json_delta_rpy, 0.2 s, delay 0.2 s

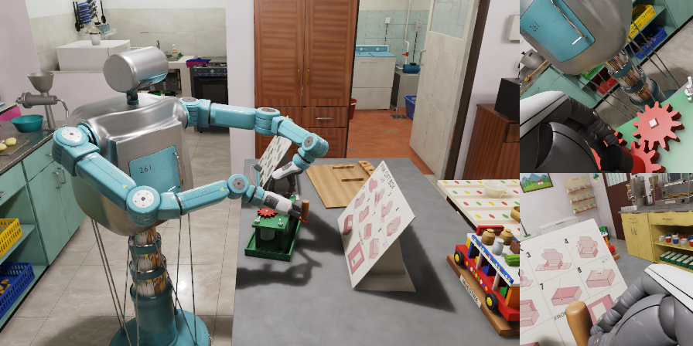R 586 193 195, 17 80 -57, 98 -21 0, 0, tips 14 38 125, 18 50 125, 6 44 72. L 472 266 180, 0 -2 -100, 76 65 -1, 24, tips 15 -28 124, 23 -67 125, 7 -66 125. Base. Camera 1219 -805 854, -57 72 -41, 79 62 -1

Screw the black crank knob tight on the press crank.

{"left": {"position": {"x": -0.1, "y": 0.2, "z": -0.3}, "rotation": {"roll": 0.1, "pitch": 0.1, "yaw": 7.8}, "grip": 0.29, "thumb": {"thumb_x": -0.2, "thumb_y": 2.3, "thumb_z": 0.1}, "index": {"index_x": 0.0, "index_y": -2.1, "index_z": 0.1}, "middle": {"middle_x": 0.0, "middle_y": -1.4, "middle_z": 0.1}}}
